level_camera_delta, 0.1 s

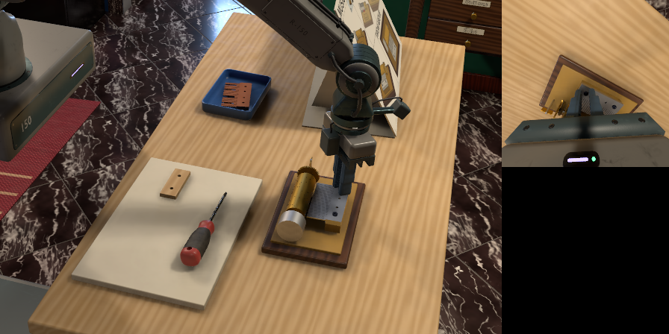R 191 839 1127, -1 100 0, 34 0 -94, 13. Base. Camera 898, 2 58 81, 100 -4 0

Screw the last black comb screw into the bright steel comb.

R500500499501440500500 B500500500
